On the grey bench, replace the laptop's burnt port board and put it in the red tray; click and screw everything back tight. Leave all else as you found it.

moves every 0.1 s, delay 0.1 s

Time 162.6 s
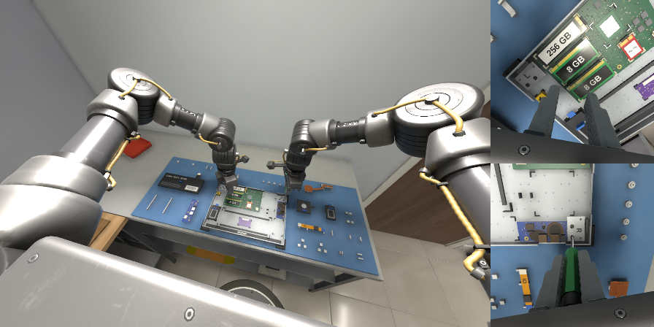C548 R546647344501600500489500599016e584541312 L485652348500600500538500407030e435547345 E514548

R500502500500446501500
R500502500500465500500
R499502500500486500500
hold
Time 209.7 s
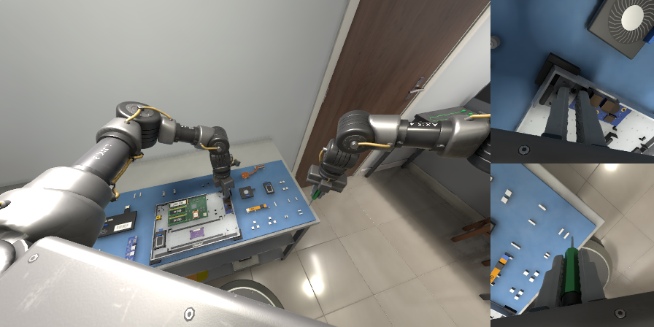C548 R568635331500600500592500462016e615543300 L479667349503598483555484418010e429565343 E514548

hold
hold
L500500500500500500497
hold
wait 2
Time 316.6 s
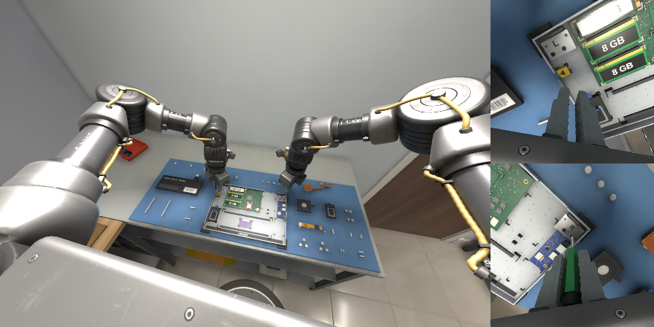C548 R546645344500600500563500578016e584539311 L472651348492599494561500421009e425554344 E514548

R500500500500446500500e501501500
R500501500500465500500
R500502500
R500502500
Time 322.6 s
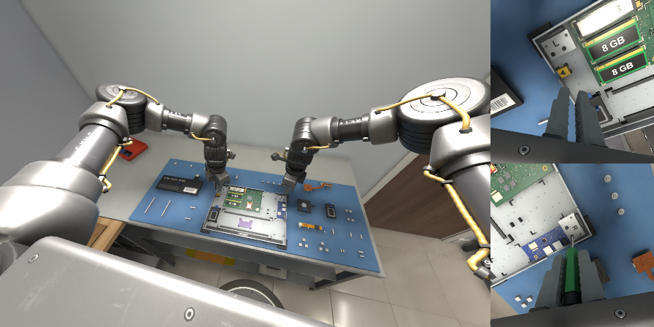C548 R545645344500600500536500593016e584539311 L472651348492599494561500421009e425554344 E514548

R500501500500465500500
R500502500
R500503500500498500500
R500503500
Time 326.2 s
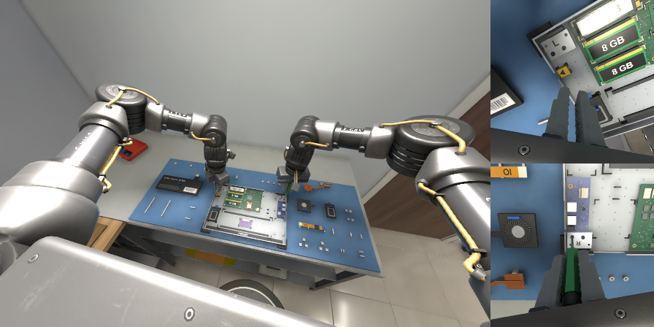C548 R546646344500600500400500495016e591555311 L472651348492599494561500421009e425554344 E514548

R500496500500466500500e498487501
R500497499500451500500e498485502
R500498499500444500500
R500499500500443500500
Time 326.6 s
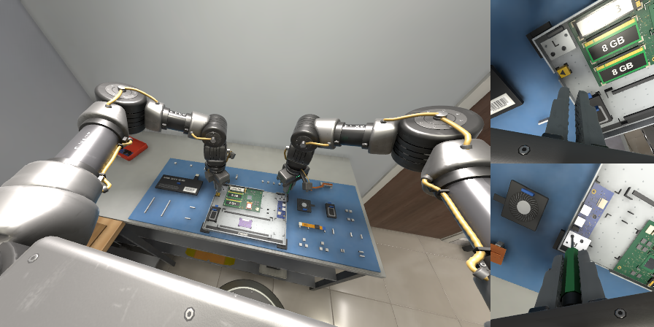C548 R546645344500600500424500435016e590550311 L472651348492599494561500421009e425554344 E514548

R501501500500442500500e494485501
R501500501500442500500
R500499500500443500500
R499500499500442500500e493485500
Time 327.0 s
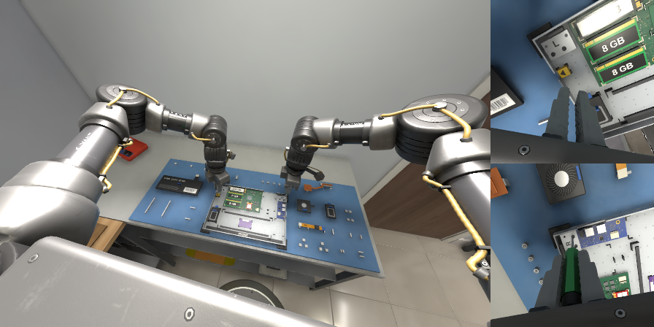C548 R546646344500600500497500400016e587545311 L472651348492599494561500421009e425554344 E514548

R500499500500443500500
R500499500500443500500
R500499500500443500500e497494500
R500500500500442500500e501500500
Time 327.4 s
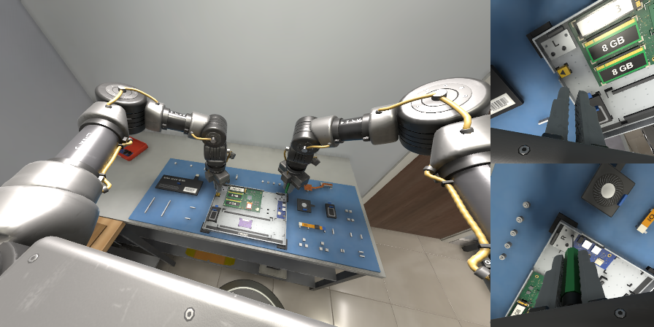C548 R546645344500600500564500423016e585540311 L472651348492599494561500421009e425554344 E514548

R500500500500443500500e501501500
R500500500500443500500e500500500
R500500500500442500500e500500500
R499500500500443500500e500499500
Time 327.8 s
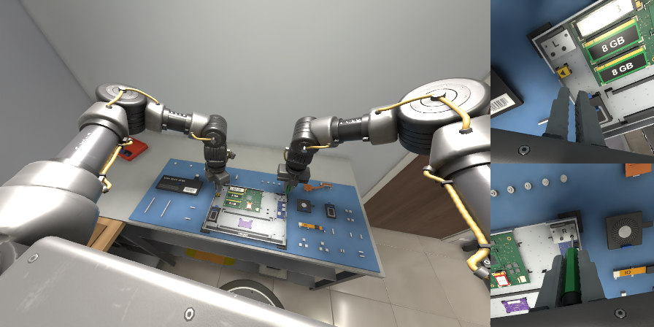C548 R546645344500600500600500496016e584540311 L472651348492599494561500421009e425554344 E514548

R499500500500443500500e500500500
R500500500500443500500e500500500
R500500499500442500500e500500500
R500499499500443500500e500500500
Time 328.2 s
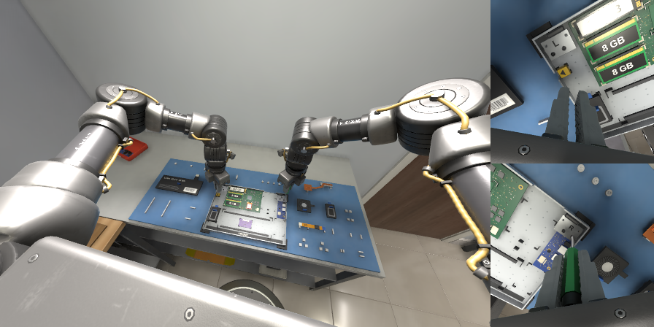C548 R546646344500600500571500571016e584540311 L472651348492599494561500421009e425554344 E514548

R500499499500442500500
R500500500500447500500e501501500
R500501500500466500500
R501503500499487500500
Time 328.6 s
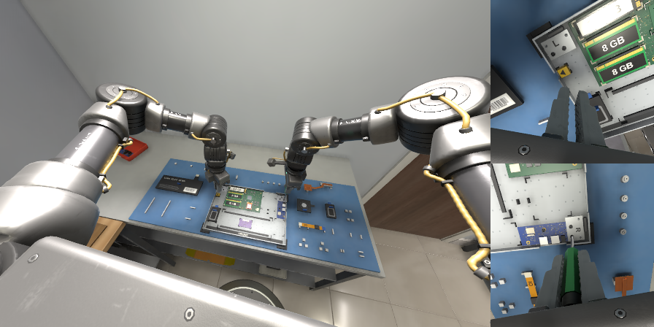C548 R545646344500600500501500600016e584539312 L472651348492599494561500421009e425554344 E514548

R501503500
R500503500500500500500
hold
hold
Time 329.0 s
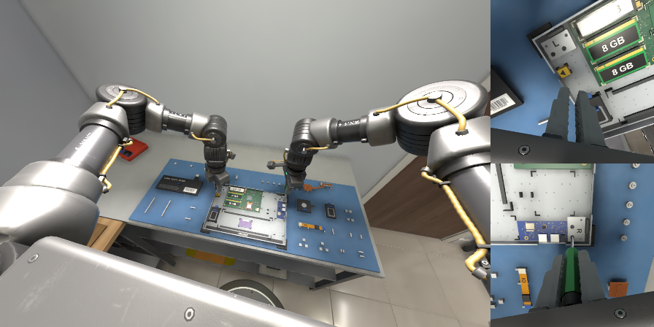C548 R546647344500600500496500600016e584540312 L472651348492599494561500421009e425554344 E514548

R500502500500508500500
R500502500500518500500
R500502500500534500500
R500502500500548500500
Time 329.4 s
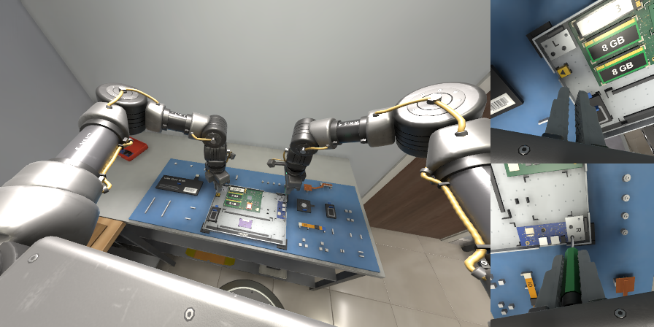C548 R546647344501600500513500599016e584541312 L472651348492599494561500421009e425554344 E514548

R500502500500556501500
R500502500501558501500
R500502500501558500500
R500502500500559500500
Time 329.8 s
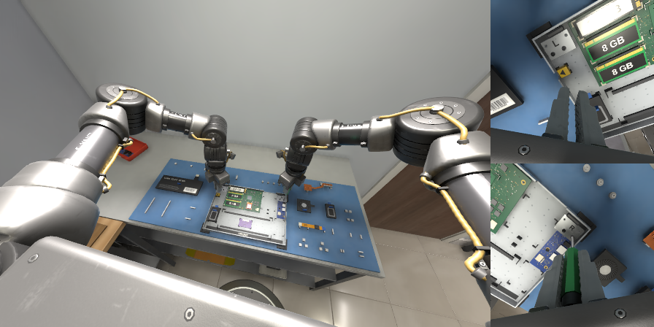C548 R545647344500600500580500561016e588547312 L472651348492599494561500421009e425554344 E514548

R500502501500558501500
R501502500500558501500
R501502500500559500500e502506500
R500502500500559500500e499500501
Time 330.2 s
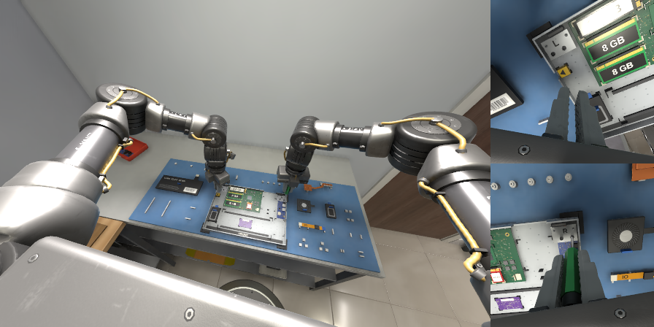C548 R546647344500600500598500482016e590553311 L472651348492599494561500421009e425554344 E514548

R500502500500558500500e500499500
R500502500500558500500e500500501
R500502500500558500500e500502501
R500502500500558500500e500502501
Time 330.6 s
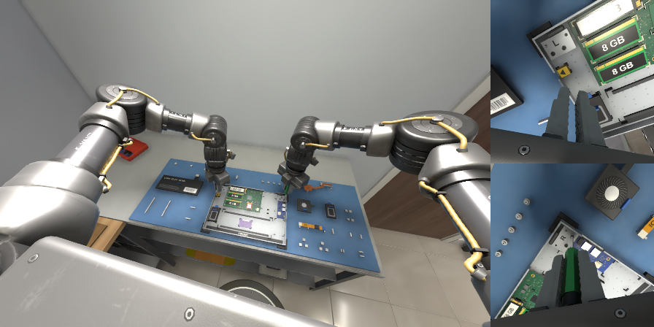C548 R546647344500600500553500415016e591553311 L472651348492599494561500421009e425554344 E514548

R500502500500559500500e500502501
R500502500500558500500e500502501
R500502500500557500500e500503501
R500502500500558500500e499499501
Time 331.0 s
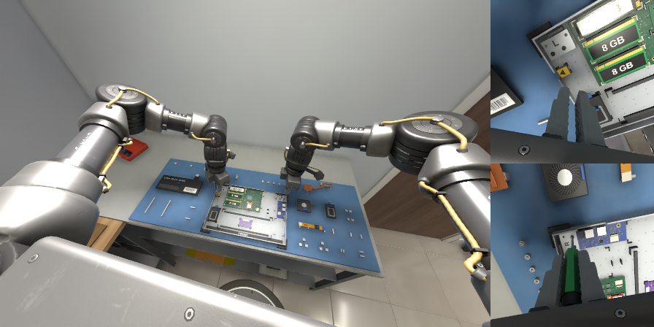C548 R546646344500600500473500404016e591553311 L472651348492599494561500421009e425554344 E514548

R500502500500558500500e500502500
R500502500500558500500e500501500
R500502500500558500500e500503501
R500502500500554500500
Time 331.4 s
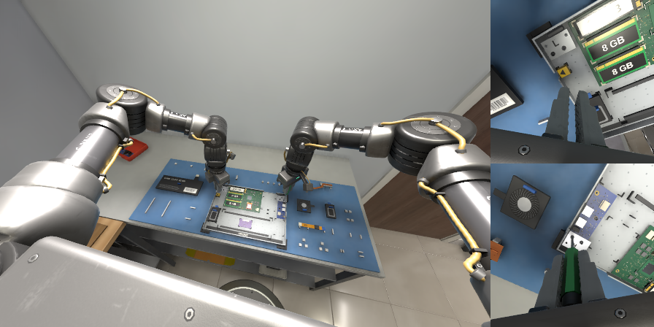C548 R546647344500600500411500455016e590554311 L472651348492599494561500421009e425554344 E514548

R500502500500536500500
hold
hold
hold
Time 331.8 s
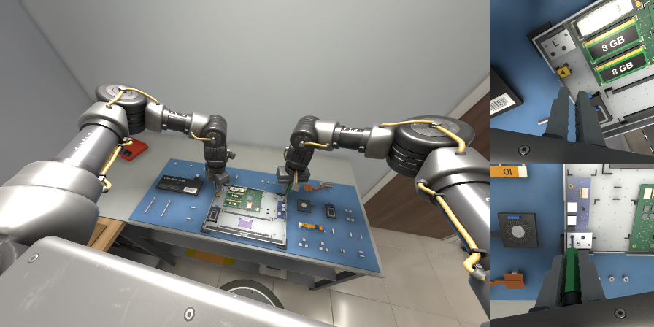C548 R546647344500600500400500495016e591555311 L472651348492599494561500421009e425554344 E514548

R500499500500493500500
R500496500500482500500
R500496500500466500500e498487502
R500497499500451500500e498485502
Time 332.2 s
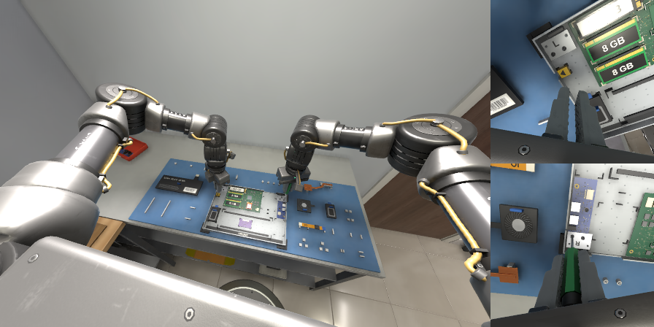C548 R546646344500600500402500478016e591554311 L472651348492599494561500421009e425554343 E514548

R500499499500444500500
R500500500500442500500
R500500501500443500500e494484501
R501500500500443500500
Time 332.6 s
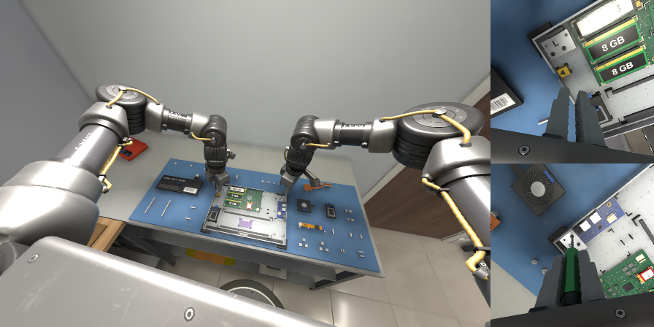C548 R546646344500600500457500410016e589547311 L472651348492599494561500421009e425554344 E514548

R500499500500443500500
R500499499500442500500
R500499500500442500500e492483500
R500500500500442500500e493487500
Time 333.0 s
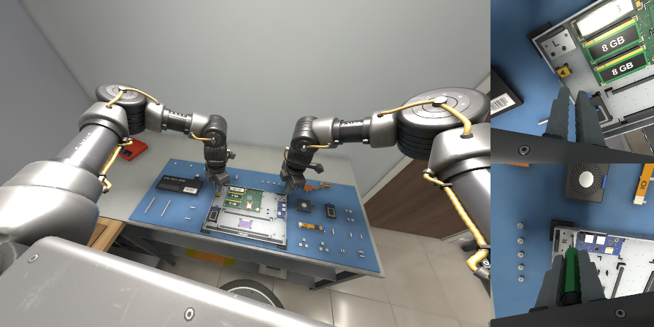C548 R546646344500600500528500404016e587543311 L472651348492599494561500421009e425554344 E514548

R500500501500443500500e496494500
R500500500500443500500e500500500
R500499500500443500500e500499500
R500499500500443500500e500500500
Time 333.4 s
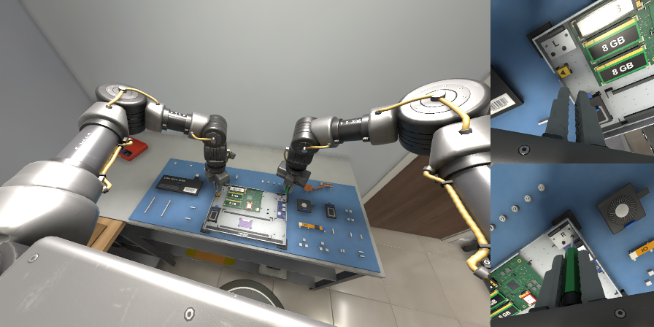C548 R546646344500600500590500456016e585540311 L472651348492599494561500421009e425554344 E514548

R499500500500442500500e500500500
R499500500500443500500e500500500
R500500499500442500500e501500500
R500500499500442500500
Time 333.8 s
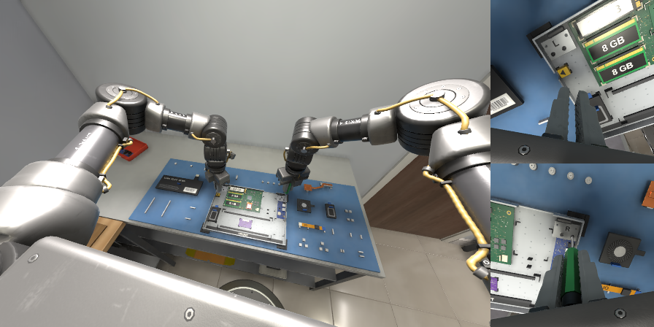C548 R546646344500600500593500536016e584540311 L472651348492599494561500421009e425554344 E514548

R500500500500443500500e499499500
R500499500500443500500e501502500
R500500499500442500500e501501500
R500500499500446500500e501501500
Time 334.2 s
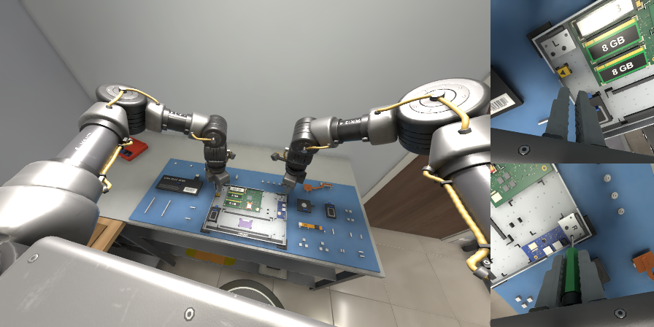C548 R546646344500600500526500596016e584540311 L472651348492599494561500421009e425554344 E514548

R500501500500465500500
R500502500
R500502500
R500503500500500500500
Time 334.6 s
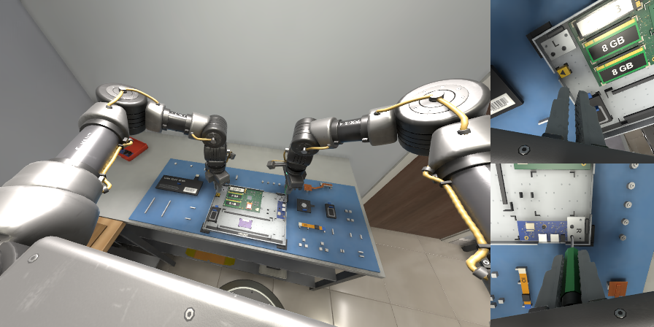C548 R545646344500600500496500600016e584540312 L472651348492599494561500421009e425554344 E514548

R500502500
hold
hold
R500503500500508500500
R500505500500518500500
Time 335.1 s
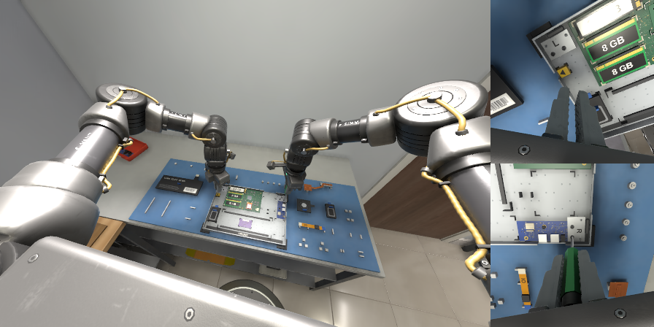C548 R546647344500600500496500600016e584540312 L472651348492599494561500421009e425554344 E514548

R500505500500534501500
R500505500500548501500
R500505501500556501500
R500505501500558501500
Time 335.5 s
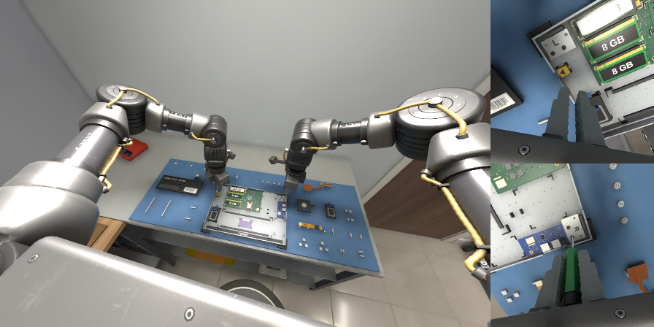C548 R546647344501600500548499588016e587546312 L472651348492599494561500421009e425554344 E514548

R500505500500558501500
R500505500500558501500
R500505500500559501500
R500505500500559501500e505515500
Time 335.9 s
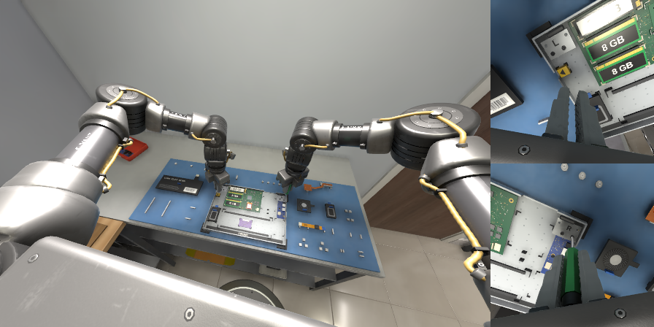C548 R546647344500600500597500524016e590552311 L472651348492599494561500421009e425554344 E514548

R500505500500558500500e501508500
R500505500500558500500e500506501
R500505500500558500500e500503500
R501505500500558501500e502504501
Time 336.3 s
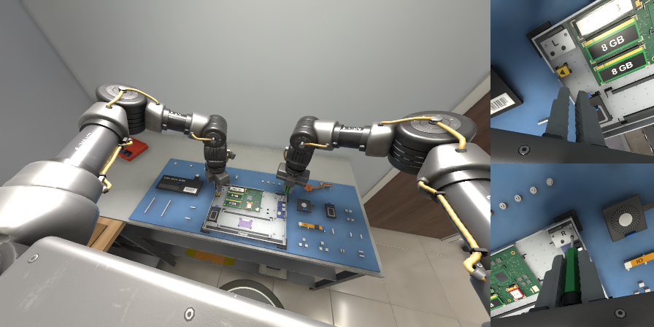C548 R546647344500600500583500444016e590553311 L472651348492599494561500421009e425554344 E514548

R501505500500558501500e501503501
R500505500500554500500e499503501
R500505500500535500500e499502501
R500505500500514500500
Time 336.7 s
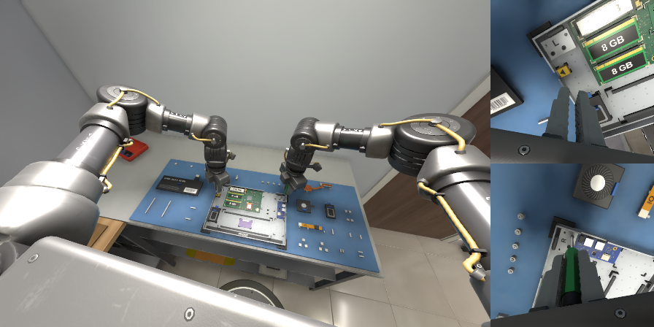C548 R546647344500600500527500404016e590554311 L472652348492599494561500421009e425554344 E514548

hold
R500505500500501500500
hold
R500505500500505500500
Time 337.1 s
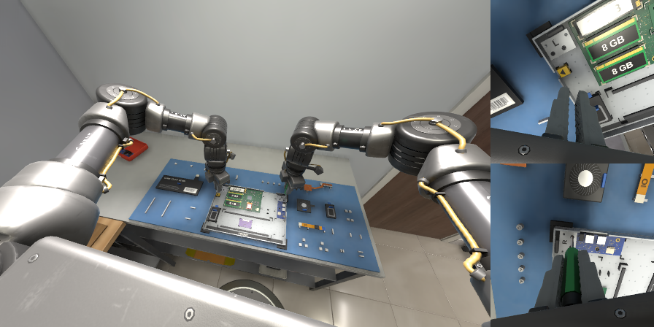C548 R546647344500600500515500401016e591554311 L472651348492599494561500421009e425554344 E514548

R500505500500512500500
R500505500500523500500e499502501
R500505500500536500500e499501500
R500505500500544500500e499503501
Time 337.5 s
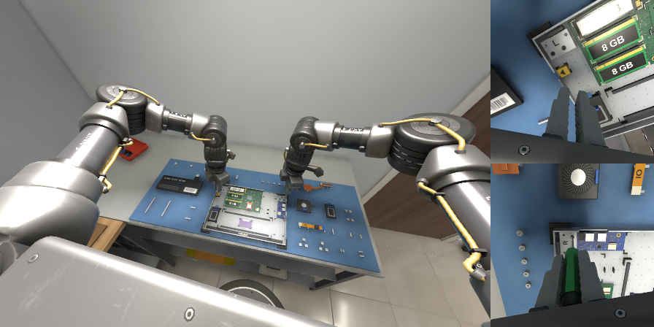C548 R546647344500600500492500400016e590553311 L472651348492599494561500421009e425554344 E514548

R500505500500547500500e500503500 Le501499500
R501505500500547501500e502505501
R501505500500548501500e502502500
R500505500500548500500e499502500
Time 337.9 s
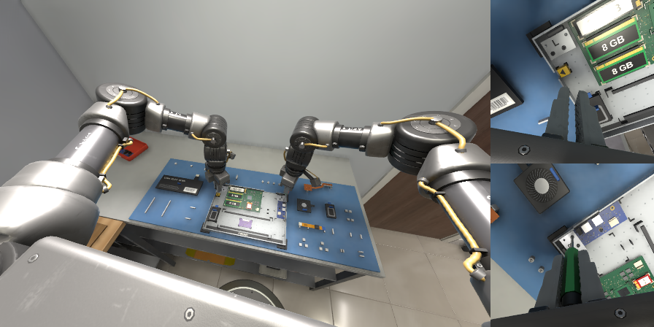C548 R546647344500600500439500421016e591553311 L472651348492599494561500421009e425554344 E514548

R500505500500548500500e499502501
R500505500500538500500e499501501
R500505500500520500500
hold
